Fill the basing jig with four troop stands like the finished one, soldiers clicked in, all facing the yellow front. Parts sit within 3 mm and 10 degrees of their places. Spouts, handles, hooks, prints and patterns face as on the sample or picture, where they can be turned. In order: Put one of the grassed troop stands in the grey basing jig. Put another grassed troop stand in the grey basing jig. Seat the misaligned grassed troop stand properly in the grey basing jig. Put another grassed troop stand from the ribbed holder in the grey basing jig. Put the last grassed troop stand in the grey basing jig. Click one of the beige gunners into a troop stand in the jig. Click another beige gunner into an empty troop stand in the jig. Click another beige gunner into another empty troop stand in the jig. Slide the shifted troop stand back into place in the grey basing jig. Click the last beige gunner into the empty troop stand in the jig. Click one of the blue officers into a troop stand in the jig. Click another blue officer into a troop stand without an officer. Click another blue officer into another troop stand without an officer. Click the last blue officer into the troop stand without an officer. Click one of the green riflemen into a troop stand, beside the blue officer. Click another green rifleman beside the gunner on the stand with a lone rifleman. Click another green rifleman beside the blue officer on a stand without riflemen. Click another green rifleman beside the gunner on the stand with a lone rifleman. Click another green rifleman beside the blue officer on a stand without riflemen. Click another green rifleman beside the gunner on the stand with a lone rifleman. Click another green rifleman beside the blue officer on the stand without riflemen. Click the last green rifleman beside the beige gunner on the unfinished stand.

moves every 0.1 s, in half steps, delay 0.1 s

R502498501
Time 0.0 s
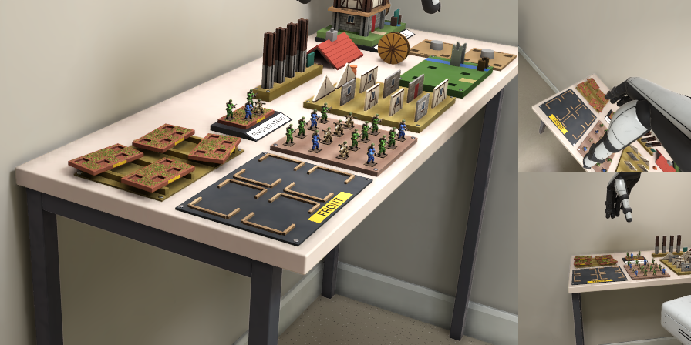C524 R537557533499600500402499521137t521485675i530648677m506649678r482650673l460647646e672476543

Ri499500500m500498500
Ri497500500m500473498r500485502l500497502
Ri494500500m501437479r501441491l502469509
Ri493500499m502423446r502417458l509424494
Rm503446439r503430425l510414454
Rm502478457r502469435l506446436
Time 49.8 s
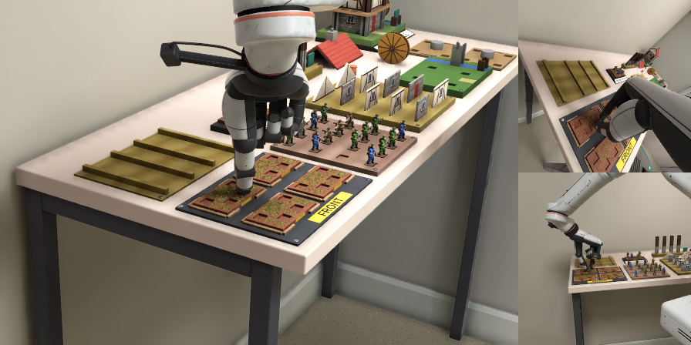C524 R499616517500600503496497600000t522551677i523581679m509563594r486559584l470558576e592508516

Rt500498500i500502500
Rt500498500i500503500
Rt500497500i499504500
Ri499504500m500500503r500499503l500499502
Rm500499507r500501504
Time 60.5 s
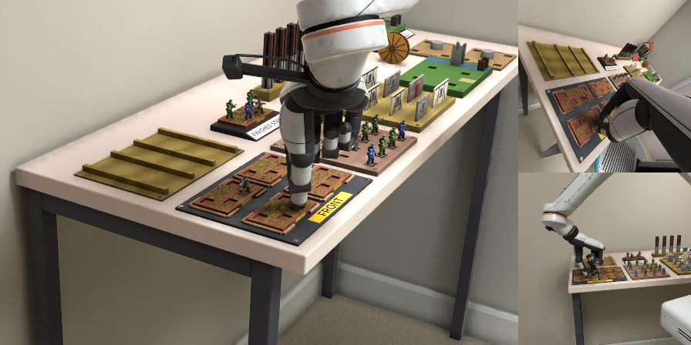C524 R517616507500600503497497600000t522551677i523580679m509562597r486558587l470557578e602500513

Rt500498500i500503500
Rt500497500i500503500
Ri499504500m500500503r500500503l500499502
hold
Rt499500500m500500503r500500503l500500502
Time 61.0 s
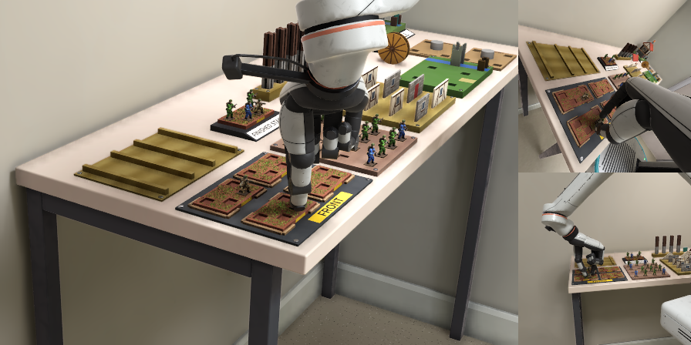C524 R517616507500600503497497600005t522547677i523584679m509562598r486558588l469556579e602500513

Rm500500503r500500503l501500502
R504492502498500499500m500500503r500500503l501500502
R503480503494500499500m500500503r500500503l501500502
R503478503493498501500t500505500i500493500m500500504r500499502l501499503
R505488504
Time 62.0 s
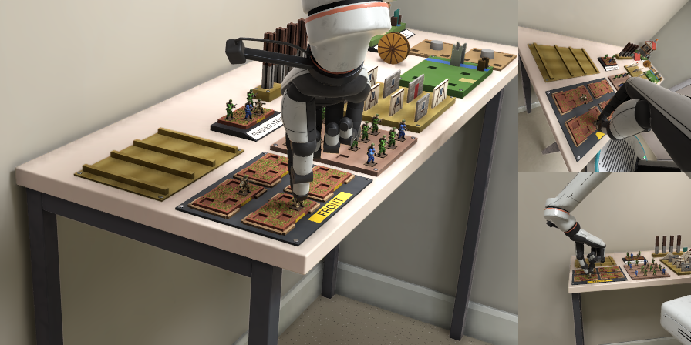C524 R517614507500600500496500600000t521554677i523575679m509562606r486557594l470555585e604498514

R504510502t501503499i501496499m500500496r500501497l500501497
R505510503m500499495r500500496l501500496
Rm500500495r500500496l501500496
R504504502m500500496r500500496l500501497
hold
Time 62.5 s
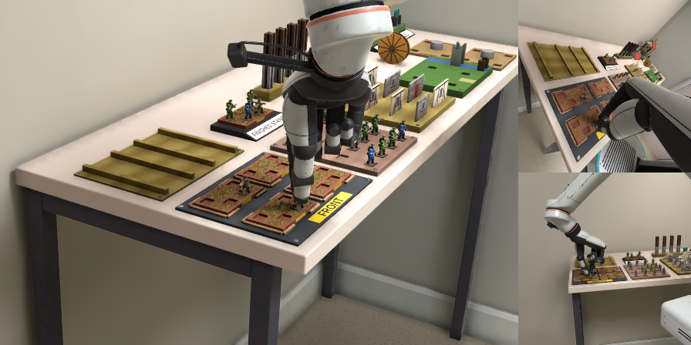C524 R517615507499600500496500600000t522553677i524576679m509562599r486557589l470556580e604498514

hold
R503510503t500507497i501493497m500500498r500501498l501500499
R501514503
Rr500501498l501500499
Rt501507499
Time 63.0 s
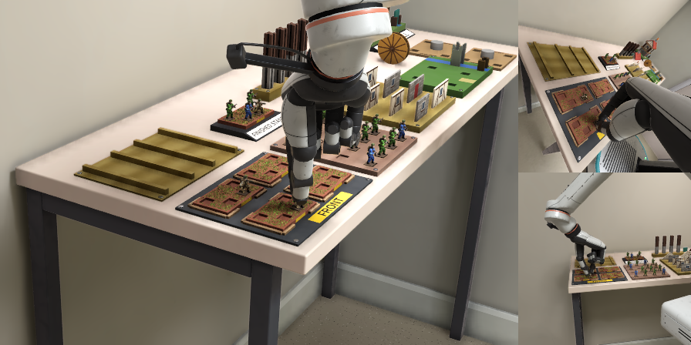C524 R517615507499600500496500600000t522553677i523576678m509562597r486558586l470557578e603498514

hold
hold
R505518503t500507498
R505524503m500500501r500500501
R507524503l500500501
Rt499510497i501490497
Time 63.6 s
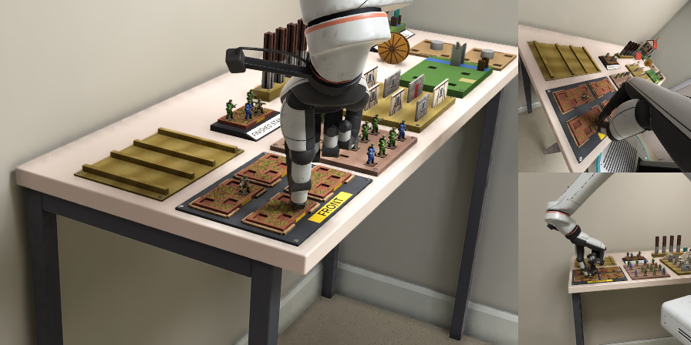C524 R517618508499600500496500600000t521551677i523578679m509562597r486558587l470557578e603499514

Rt501511497i502489497
Rt501512496i502488496m500500499r499501499l501500499
Rt501510497i501491497
R504502500t500503499i500497499m500500499r500500499l500500499
R504494500t500499500i500501500m500500501r501499501l500500501
R504480500i500501500m500500501l500500501
R503464503t500498500i500502500
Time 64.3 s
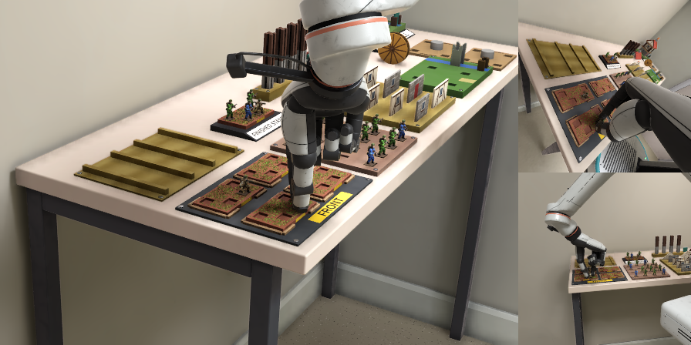C524 R517615508500600500496500600000t521549677i523579679m509562597r487558587l469557579e603498514

R506450516t500498500i500502500
R510448535t500495499i499507499m500500501r500500501l500500501
R516466565t500498499i499506499m500500503r499500503l500500502
R524488588503502499500t500501500i499504500m500499505l500500502
R528498603m500499505r499500503l500500502
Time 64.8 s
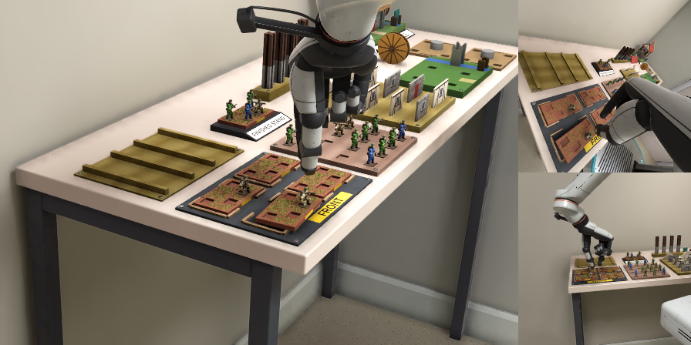C524 R521607523500600500496500600006t521547677i522586679m509561602r486558590l469557581e610491522

R530498608m499500503r500500503l501500502
R531498609m499501503r500500503l501500502
R531498611504500500500i500499499r500500503l501500502
R529498610l500499502
R530498608
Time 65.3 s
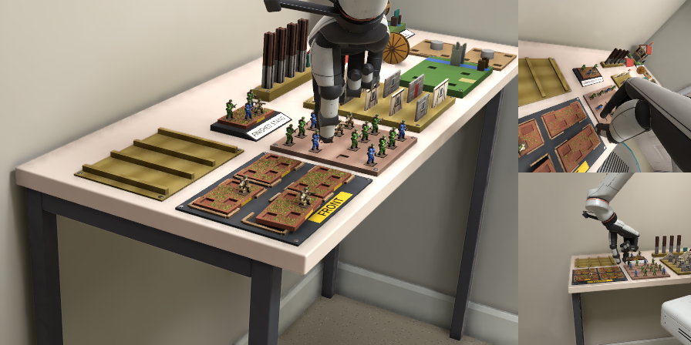C524 R528607550500600501496499600004t521548677i522584678m508562605r486557594l469556584e618484533

R529498610l501499501
R527500605
R525502590504500500500
R520506571
R511506543
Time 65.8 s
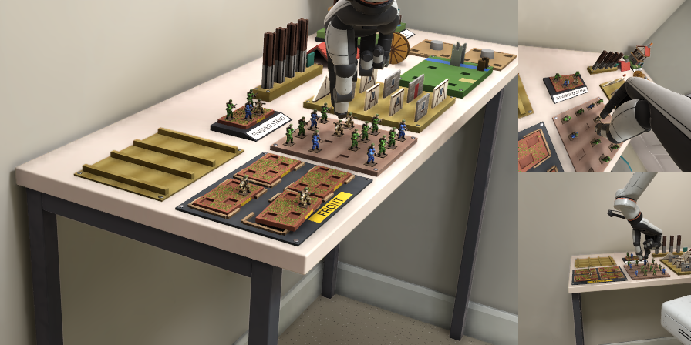C524 R535608576500600502496498600004t521548677i522584678m508562605r486557594l470555585e624482541

R507504519
hold
R500500500
R500500500
hold
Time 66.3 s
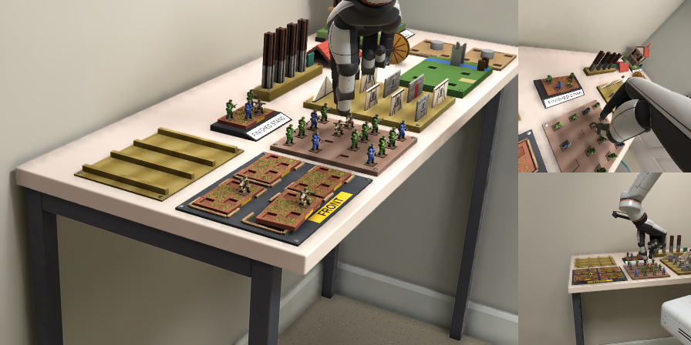C524 R536608579500600503496497600004t521548677i522584678m508562605r486557594l470555585e623482542

R502500501
R502510501
R502520501
R502526501
R502530501
R502526501
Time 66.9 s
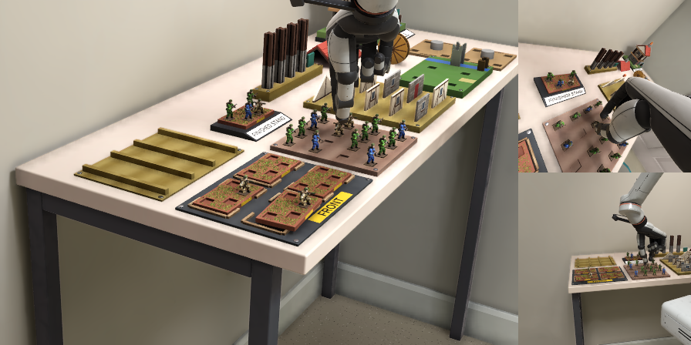C524 R535614579500600503496497600004t521548677i522584678m508562605r486557594l470555585e620483542

R502516501t500505499i500499500
R503508499t500507499i500497500
R503504499
Rt500504500i500496500
R502500501t500501499i500499499r500500499
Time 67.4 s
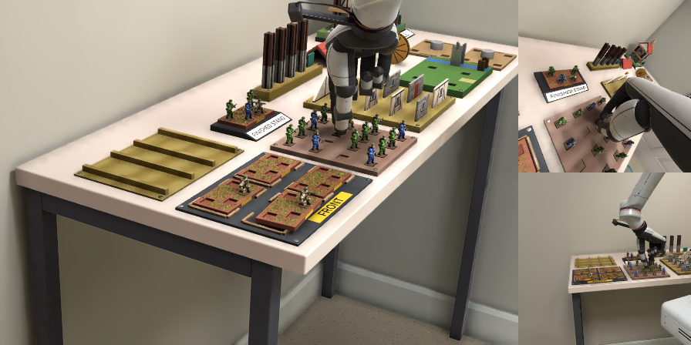C524 R535617579500600503496497600000t521553677i522582678m508562605r486557594l470555585e618484542

Rt501502499i501498499m500500496r500500496l500501497
Rt501504499i501496499l500500496
Rm500500495r500500496
Rm500500496r500501496l500501497
R502492501i500497499m500500496
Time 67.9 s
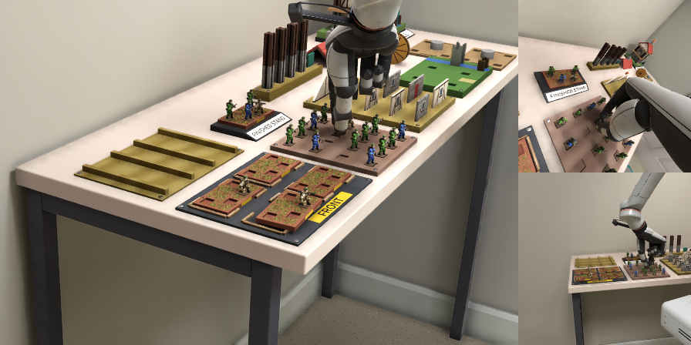C524 R535617579500600503496497600000t521553677i523581678m509563600r486558589l470556580e618484542

R502478501
R499458497
R495444491r500500499l501500499
R485448475m500500499
R473470454t499499501i499502501m500499508r500499507l501498506
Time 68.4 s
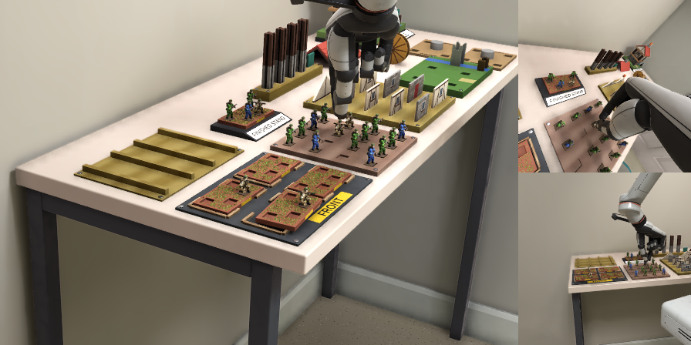C524 R534606576500600503496497600000t522557676i523578677m509563598r486558587l470557578e623482541

R470488451t499502501i500499501
R483498475500500500500t499503501l500499505
Rt500504500i500496500
Ri500496500
R502498501500500500500i500499500
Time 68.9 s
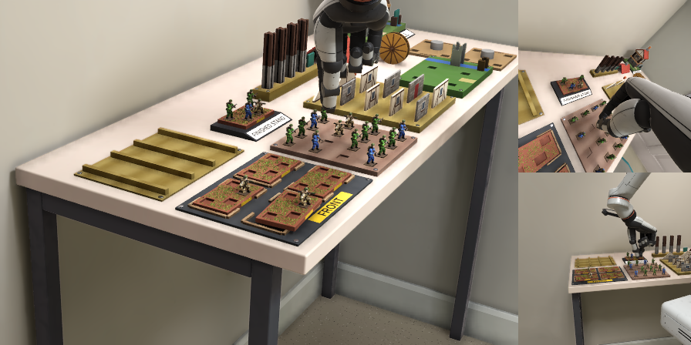C524 R529605570500600504496496600000t521558677i523578678m509562606r486557594l470555585e621483539

R507498508t500500499i500501499
R515500520t500496499i499504499
R524508535t500491500i499507500
R530518545t500491500
R525516536
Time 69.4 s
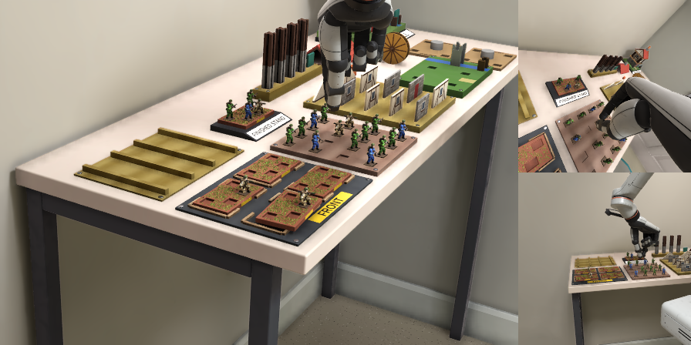C524 R534607576500600504496497600000t521551677i522583678m509562606r486557594l470555585e623482541

R514508517
R506502505
hold
hold
R500510500
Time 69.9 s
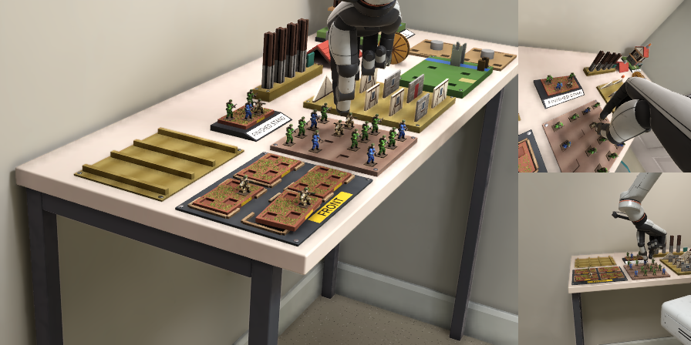C524 R536608578500600504496496600003t521549676i522584678m509562606r486557594l470555585e623482542

R500522500
R502530501
R502530501
R502524501
R502516501t500503500i500497500
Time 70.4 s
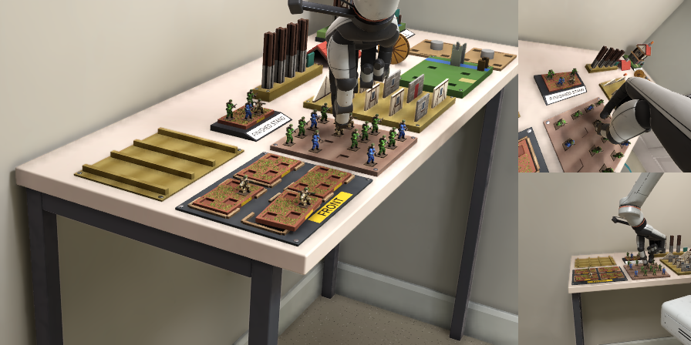C524 R535616579500600504496496600003t521549676i522584678m509562606r486557594l470555585e618484542

R504510502t500505500i500495500
R502504501i501495500
Rt501500500i500498500
Rt501503499i501496499m500500498r500500498l501500499
Ri501496498m500500496r500500496l501501497
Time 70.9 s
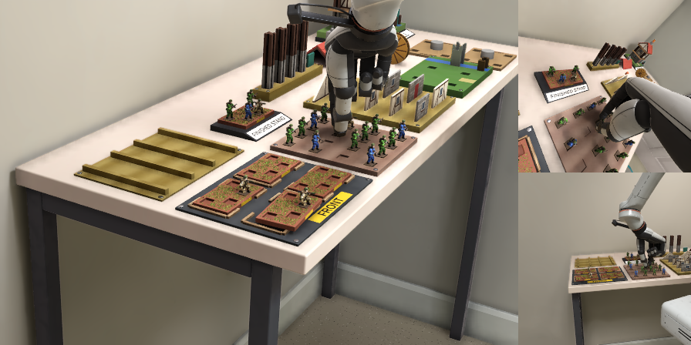C524 R535617579500600504496496600000t521551677i523581679m509562606r486557594l470555585e617484542

Rt500505499i501495499m500499495r500500496l501500496
R502496501m500500495r500500496l500500496
R502484501m500500496r500501496l500501497
R502468501i500495498m500501497
R498450495
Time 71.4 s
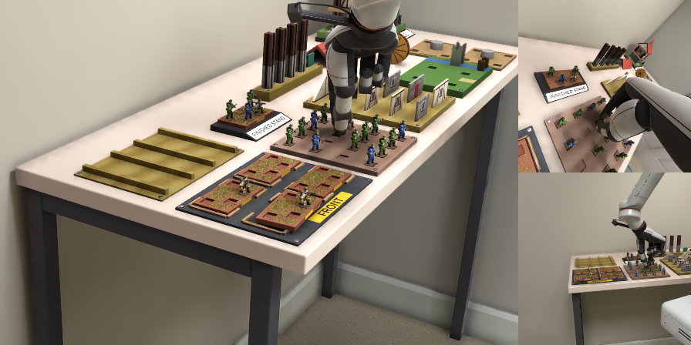C524 R535615579500600504496496600000t521552677i523580679m509562599r486558588l470556579e619483542

R491442485
R478456466
R466480445
R455494426
R450498418
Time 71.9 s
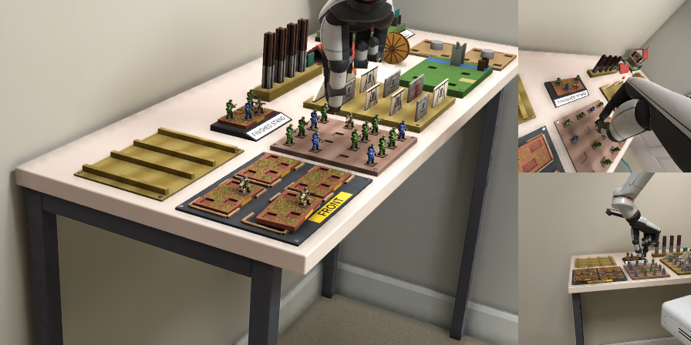C524 R529605569500600504496496600000t521551677i523580678m509562598r486558587l470557579e619484538

R445500413
R446500416
R453500426
R462500439
R476502461
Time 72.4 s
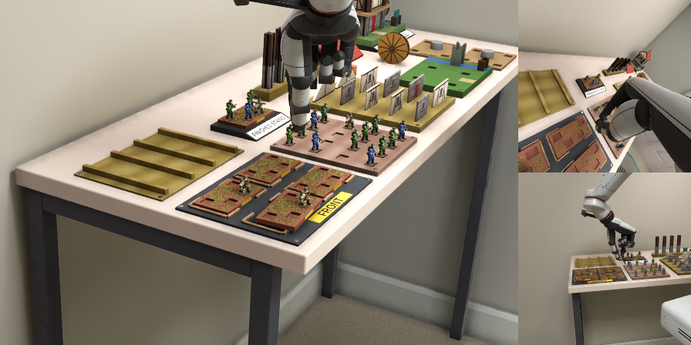C524 R514605545501600504496496600000t521551677i523580678m509562598r486558587l470557579e607491530

R490506482
R497504497
R501502503
hold
R504500502
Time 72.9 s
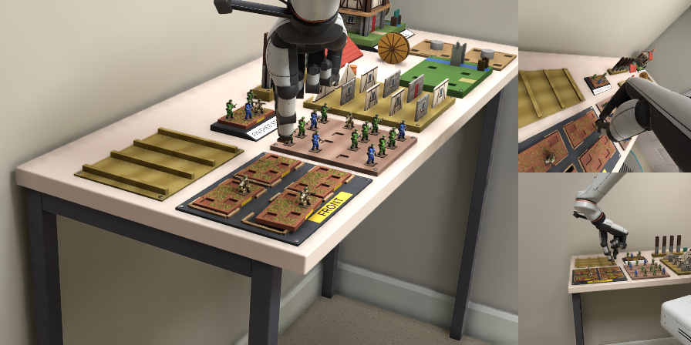C524 R512606543500600504496496600000t521551677i523580678m509562598r486558587l470557579e606492529

hold
hold
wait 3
R502510501
R503522499
R503530499
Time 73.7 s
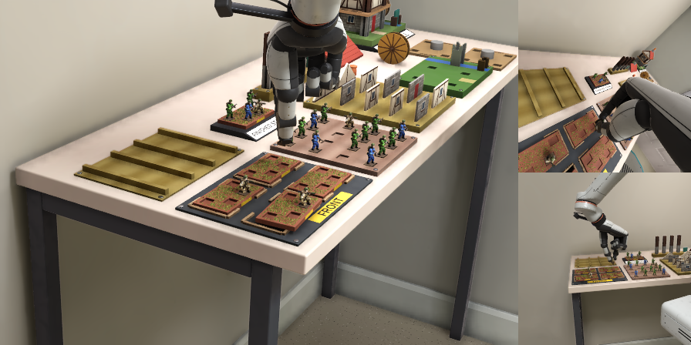C524 R512610542500600504496496600000t521551677i523580678m509562598r486558587l470557579e605493528

R502528501
R504524502
R504516502499502502500
R502510501
R501506503
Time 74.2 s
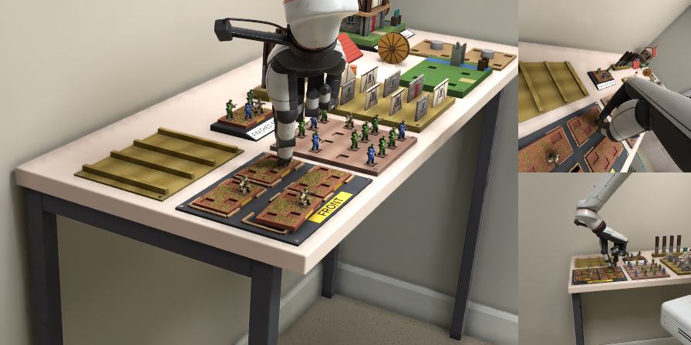C524 R512616542500600503497497600000t521551677i523580678m509562598r486558587l470557579e602495528

R501502503
hold
hold
Rt500503499i500498499
Rt499500500i500499500
R502500501t500499500i500501500
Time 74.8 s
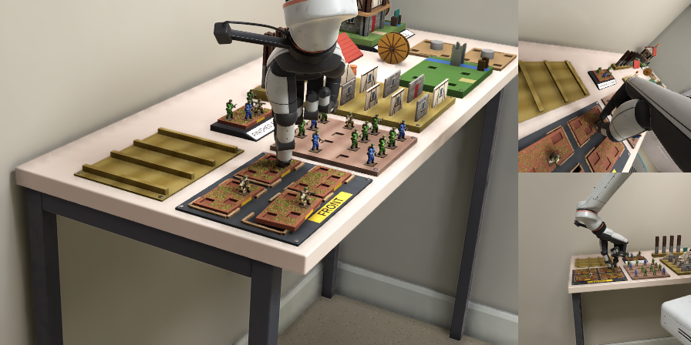C524 R512616542500600503497497600000t521551677i523580678m509562598r486558587l470557579e602495528

Rt500498500i500502500
Rt501498500i500502500
Rt500497500i499503500
Rt500497500i499505500m500500503r500499503l500499502
Rr500500503l500499503
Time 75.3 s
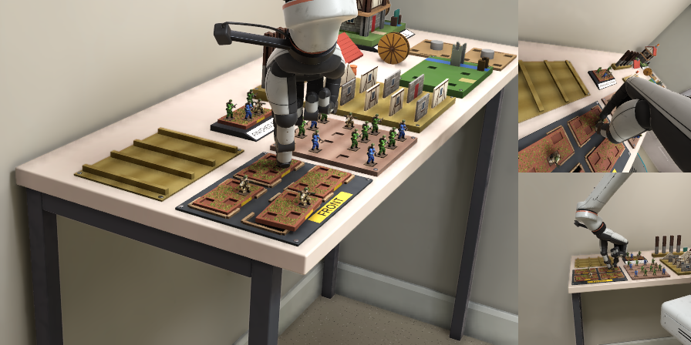C524 R512616542500600503497497600004t521547677i522583678m509562598r486558588l470557579e602496527

Rm500500503r500500503l501499504
Rm500500503r500500503l500500502
R504490502498500499500m500500503r500500503l500500502
R503480503494498499500m500500503l500500502
R503478503t500506500i500494500m500499502r499500502
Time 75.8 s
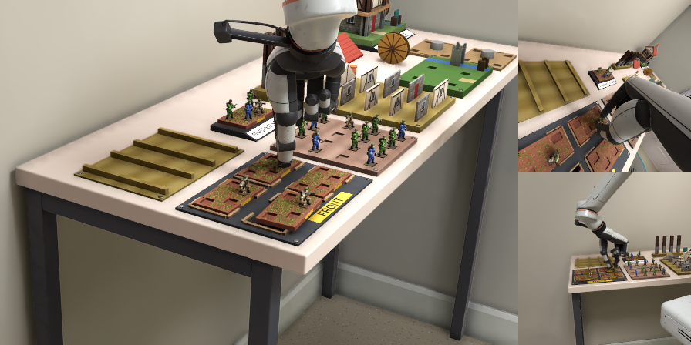C524 R512614543500600501496499600007t521547677i522586678m509562604r486558593l469556584e603494528

R504488502497500501500
Rt500506500i501494500
Rt500506500i501494500
Rt500505500i501494500
R504498502t500506500i501494500
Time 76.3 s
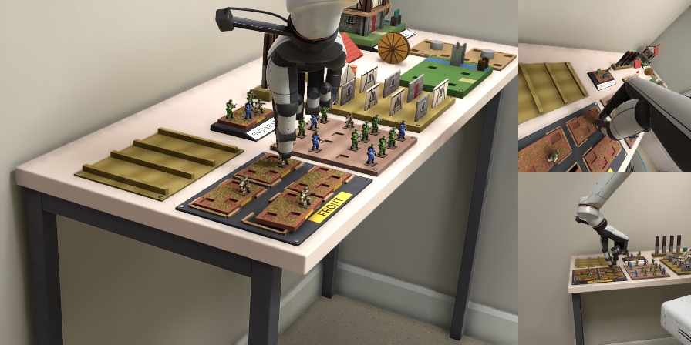C524 R512613542500600500496500600000t521556677i523577679m509562605r485557594l469556585e604494529

Rt500503499i500496499
R504500502t501504498i501495498m500500497r500500497l501500497
R502502501i500497499m500500496r500500496
Rt500507498i500498499m500500495r500500496l501501496
R504504502m500500496r500501496l501501497
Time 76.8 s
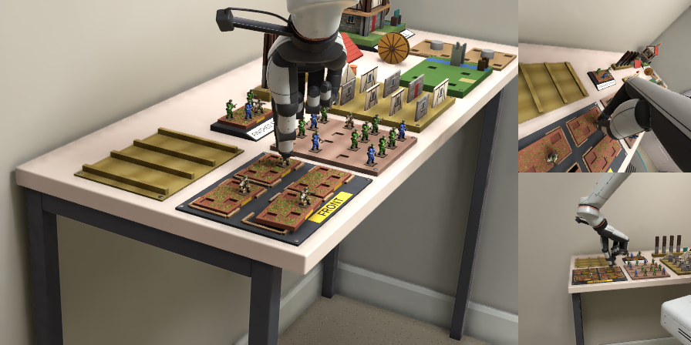C524 R512613542500600500496500600000t521556677i524570677m509562601r486557590l470556581e604494529

R505510503t501508499m500500496l500501497
R505512503r500501497
hold
hold
R508514502t501511497i500499500
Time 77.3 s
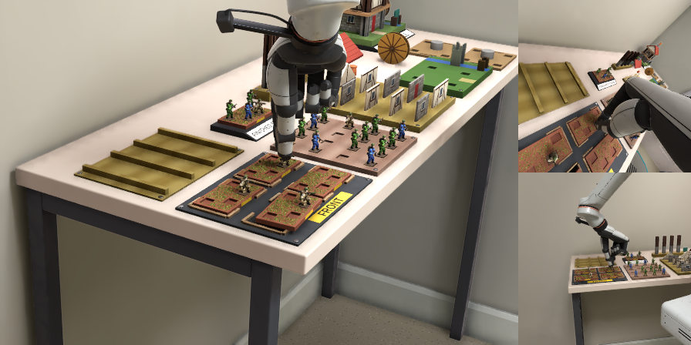C524 R512614543499600500496500600000t521554678i525567676m509562597r486558586l469557578e604494529

R508518502t501512496i500498499m500501499l501500499
R508518502
R508518502499500497500
hold
hold
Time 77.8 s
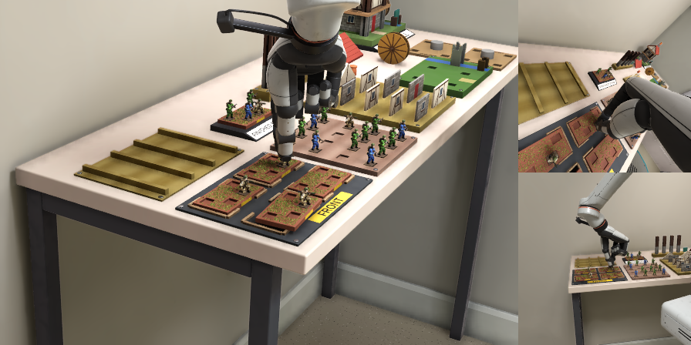C524 R512614543499600500496500600000t520553678i525566676m509563596r486558586l470557578e604494529

R506504501
R504494500i500499500
R504494502t502509497i499504501m500499502r500500501l501500501
R504496502t502500499i498513503m500499506r500498504l501498503
Rt502493499i497517502m500500508r500497505l500499506
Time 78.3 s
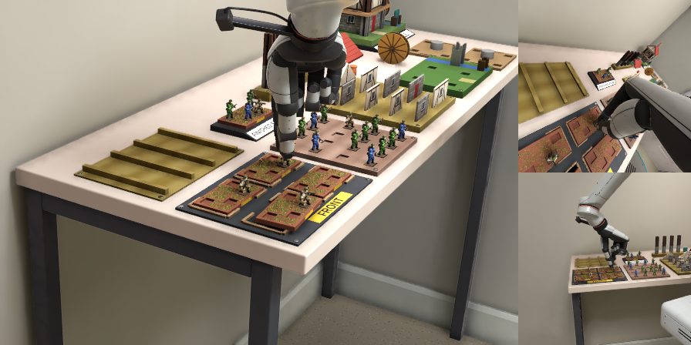C524 R513613543500600500496500600000t519553677i524569677m509562599r486558587l470556579e604494529

R502498501t502494499i497518501m500500507r500498504l500499506
Rr500500503l500500503
Rr500501502l501500502
Ri500502500r500501502
hold
hold
